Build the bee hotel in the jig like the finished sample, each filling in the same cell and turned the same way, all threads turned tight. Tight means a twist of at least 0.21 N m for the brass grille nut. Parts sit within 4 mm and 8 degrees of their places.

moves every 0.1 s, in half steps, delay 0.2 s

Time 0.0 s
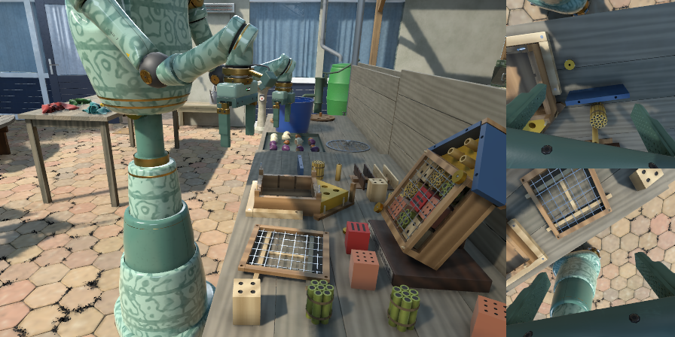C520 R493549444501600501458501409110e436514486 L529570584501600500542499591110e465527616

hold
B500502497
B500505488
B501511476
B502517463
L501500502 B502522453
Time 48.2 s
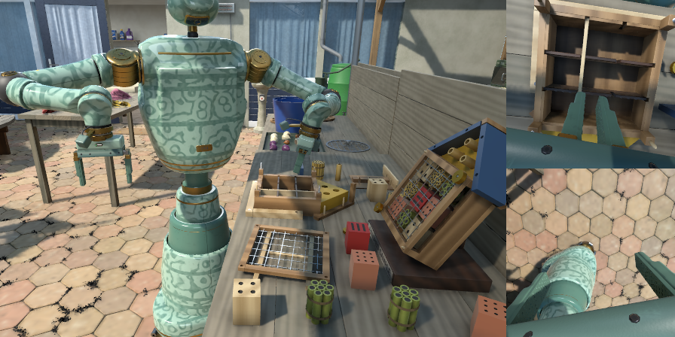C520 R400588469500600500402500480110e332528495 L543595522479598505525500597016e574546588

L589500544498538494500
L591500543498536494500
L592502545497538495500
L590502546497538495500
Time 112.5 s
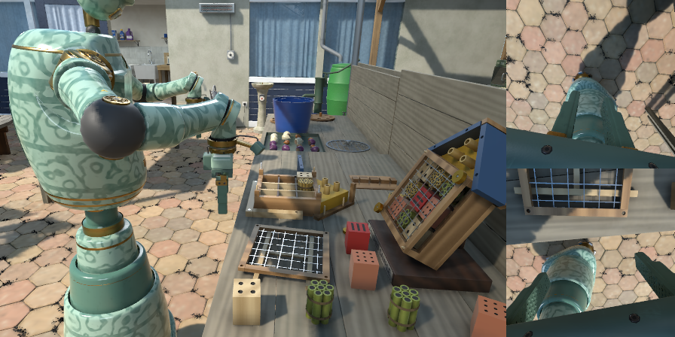C520 R487588444500600500512500401110e459528378 L434589600501600500578499438029e364549623

B494459575
B495461572
B495462569
B495464565
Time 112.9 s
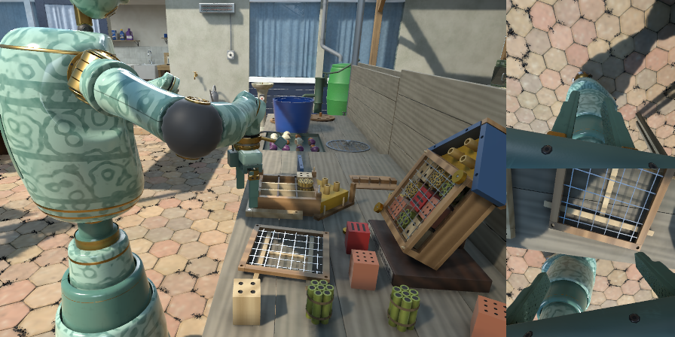C520 R501588453500600500537500407110e487528382 L409588591501600500592499460029e339549599

B495466561
B495469558
B495471554
B496473550
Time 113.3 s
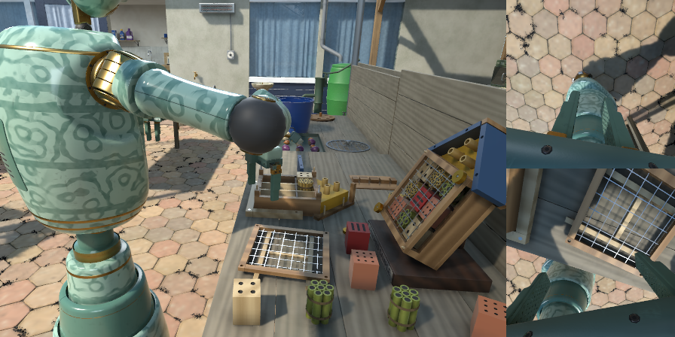C520 R509588462500600500554500416110e509528390 L394588581500600500597500477029e323549576

B496475545
B496478540
B496481535
B497484530
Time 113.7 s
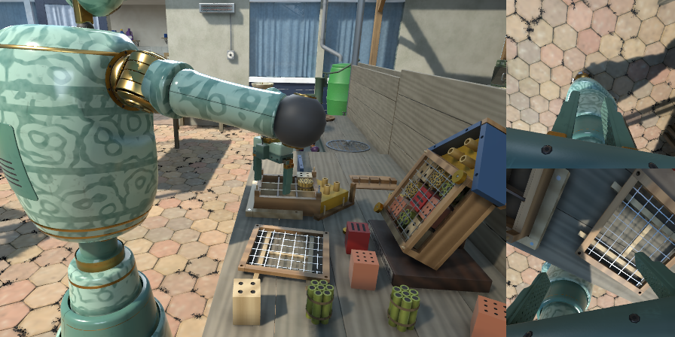C520 R514588469500600500564500423110e525528398 L385589572500600500599500490029e314549556

B498486526
B498489521
B498491515
B499494510
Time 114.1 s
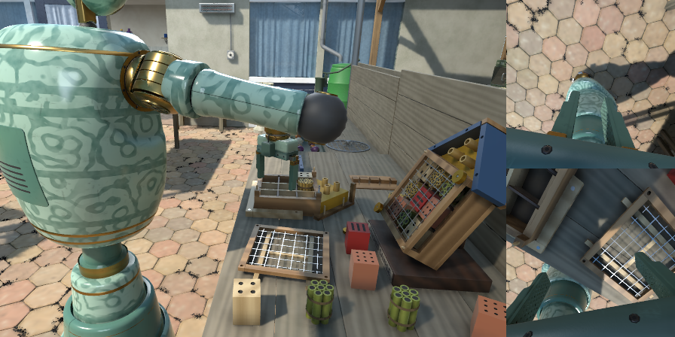C520 R517588475500600500571500429110e533528404 L379589565500600500600500499029e311549545

hold
hold
hold
hold
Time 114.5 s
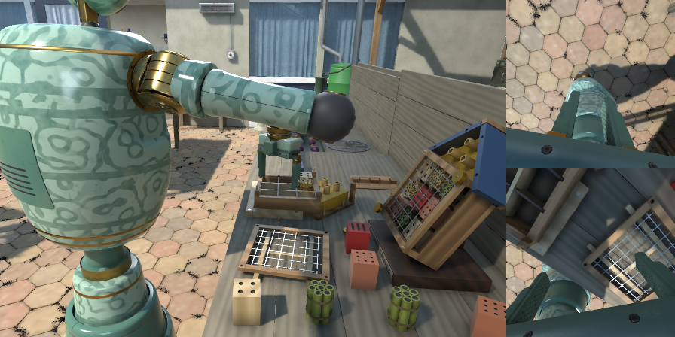C520 R518588476500600500572500431110e535528405 L378589564500600500600500501029e310549542

hold
hold
hold
R513502491500508500466
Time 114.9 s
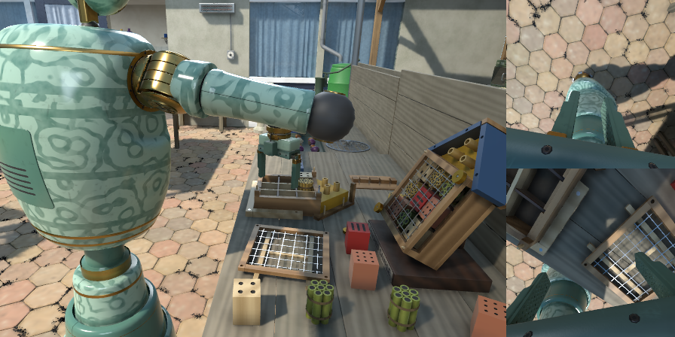C520 R518588476500600500572500431110e535528405 L378589564500600500600500501029e310549542

R529504483500516500500
R548506475500526500500
R563508468500534500500
R570508464500538500500
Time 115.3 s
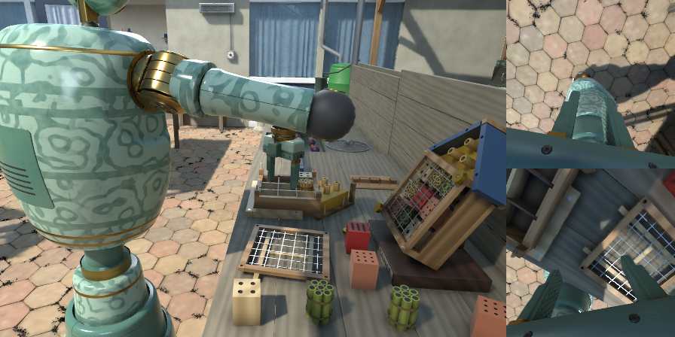C520 R525590472500600500561500421076e534526401 L378589564500600500600500501029e310549542

R570508461500538500500
R570510461500538500500
R571510463499538498500
R570508464501538497500
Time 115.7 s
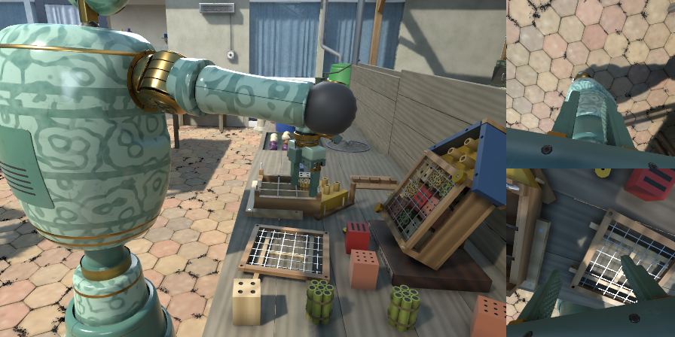C520 R541592464499600500536500407076e532522394 L378589564500600500600500501029e310549542

R570508464501538497500
R571510463500538500500
R571510463500538500500
R568508465499536498500
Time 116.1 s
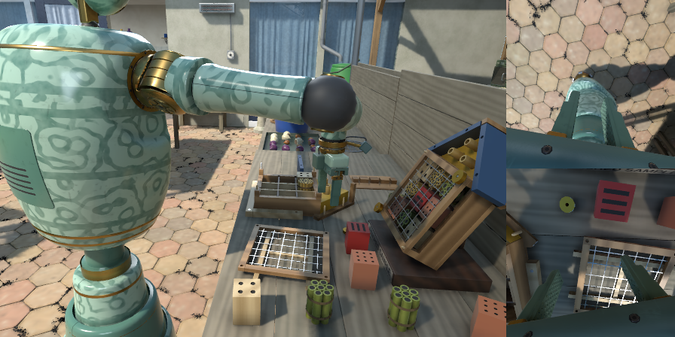C520 R554594457499600500512500401076e530520391 L378589564500600500600500501029e310549542

R562508466499534498500
R547506474500526500500
R534504482502518499500
R516502492501510497500
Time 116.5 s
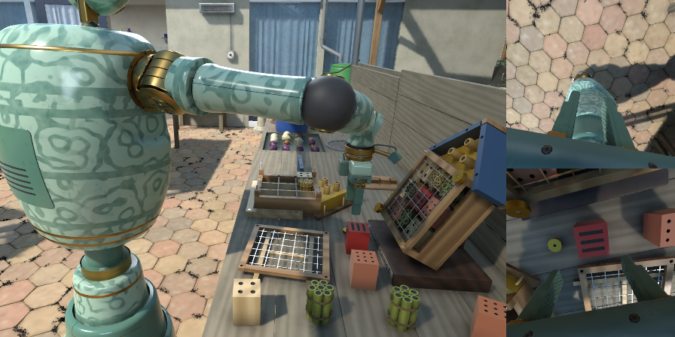C520 R567596451499600500487500401076e531520392 L378589564500600500600500501029e310549542

hold
hold
R500498500
R500502500
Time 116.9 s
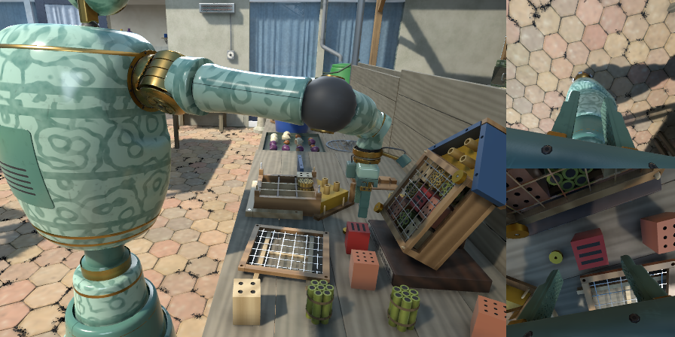C520 R569596450500600500483500401076e531520392 L378589564500600500600500501029e310549542

R500520500
R500540500
R502558499
R500566500
R500556500500500500500
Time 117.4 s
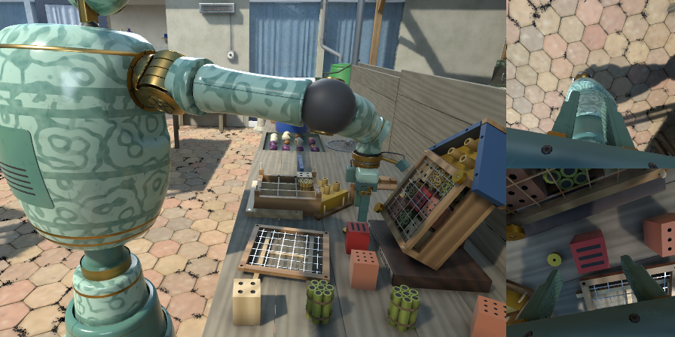C520 R570602450500600500483500401076e531523394 L378589564500600500600500501029e310549542

R500538500
R500518500
hold
hold
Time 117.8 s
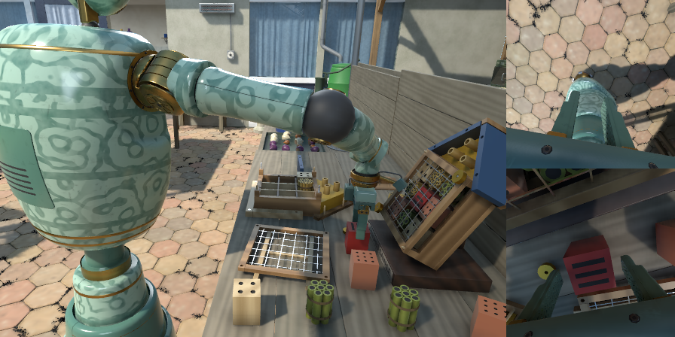C520 R570613450500600500483500401076e532527396 L378589564500600500600500501029e310549542

hold
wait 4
R499498498500500500460
R499498498500500500460
R500500500500500500460
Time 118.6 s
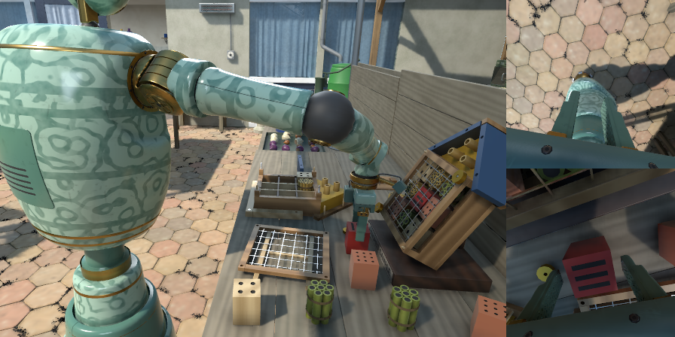C520 R570613450500600500483500401061e532527396 L378589564500600500600500501029e310549542

R500500500500500500490
R500490500500500500490
R500476500500500500490
R500454500
R498432501
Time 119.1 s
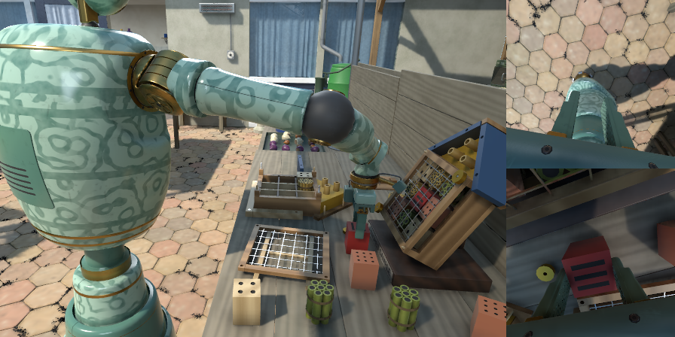C520 R570611450500600500483500401052e532526395 L378589564500600500600500501029e310549542

R498416501
R497404502
R489408517
R476424544
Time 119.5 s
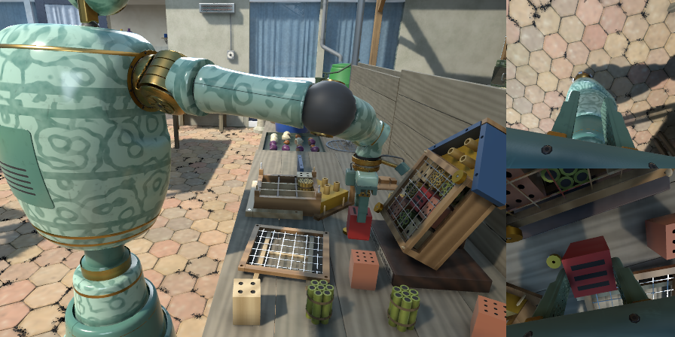C520 R570596450500600500483500401052e530520391 L378589564500600500600500501029e310549542

R464452569498498501500
R456478586500496500500
R452494591500496500500e521524561
R451500592
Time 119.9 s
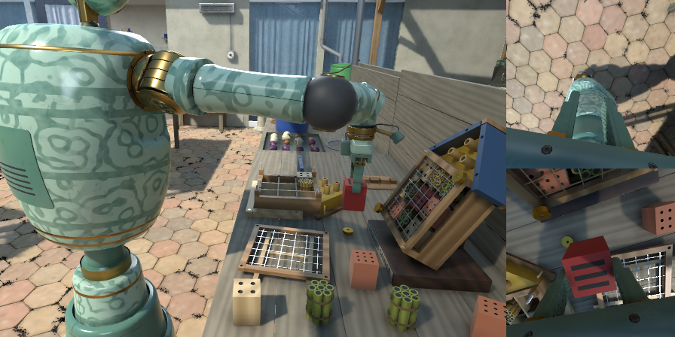C520 R564582461500600500484500401052e533522397 L378589564500600500600500501029e310549542

R452500594503496501500
R451502592
R452500591500496500500
R451498592
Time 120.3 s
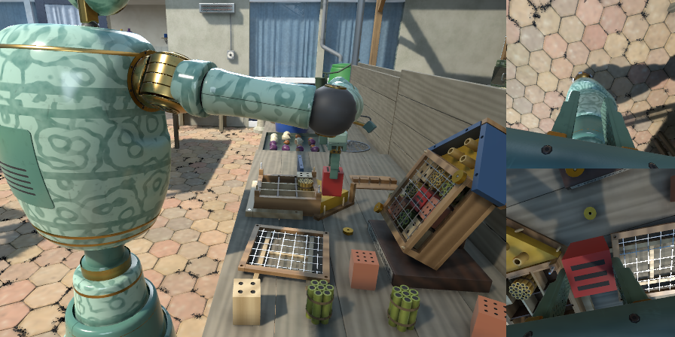C520 R553582481500600500487500401052e536527412 L378589564500600500600500501029e310549542

R451498592502498499500
R451500592502496499500
R452500591
R451498592501498502500
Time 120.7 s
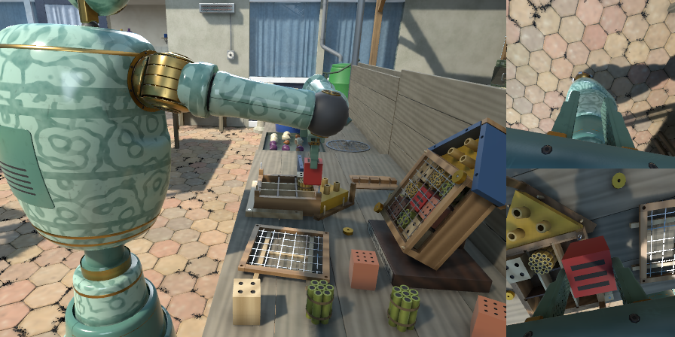C520 R543582500500600500489500401052e536531430 L378589564500600500600500501029e310549542

R454506586501498502500
R460520574502496499500
R472532552
R485538524
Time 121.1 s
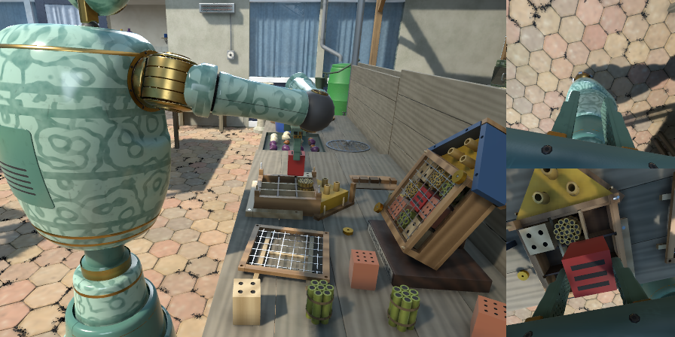C520 R532584521500600499491499400052e532533449 L378589564500600500600500501029e310549542

R494530506
R500514500
hold
hold
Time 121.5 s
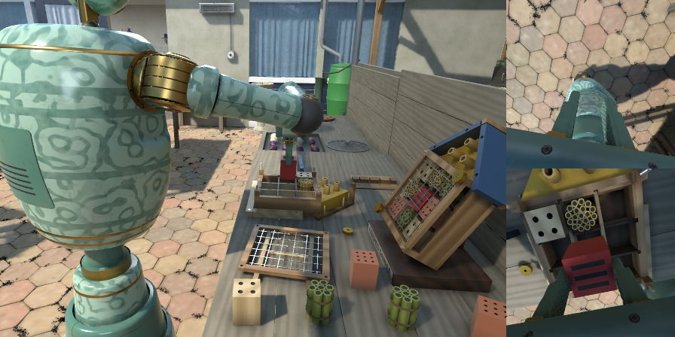C520 R530590525500600500492500400052e530536452 L378589564500600500600500501029e310549542

R499500498
R499504496
R501514497
R501524497
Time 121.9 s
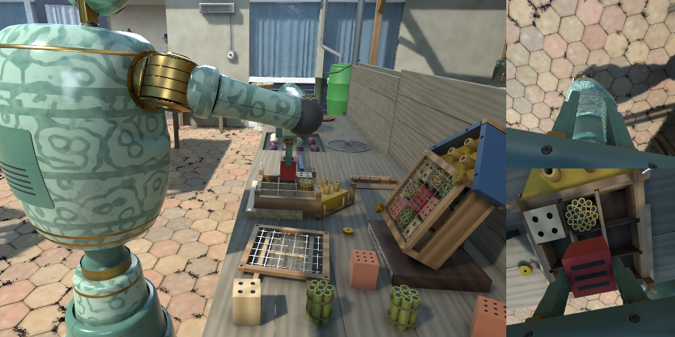C520 R530591525500600500492500400052e530537452 L378589564500600500600500501029e310549542

R499528498
R500528500
R500526500
R500522500
